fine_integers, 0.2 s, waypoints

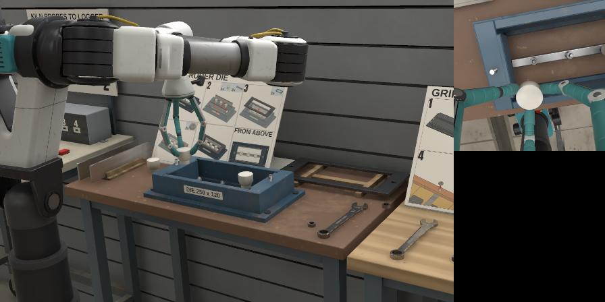R 453 -92 976, 0 0 -100, -72 -69 0, 32, tips 0 -23 199, 20 12 199, -19 11 199. Base. Camera -872 -963 1467, 83 47 -30, 47 -88 -6
45298,-9216,97565,-28881,12285,11,3222,0,-2280,19872,1973,1193,19923,-1866,1102,19861,0,0,0

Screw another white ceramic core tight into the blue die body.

48003,-18540,95065,-29050,12075,19,1770,0,-1340,19618,686,391,19516,-796,489,19476,4,-42,1
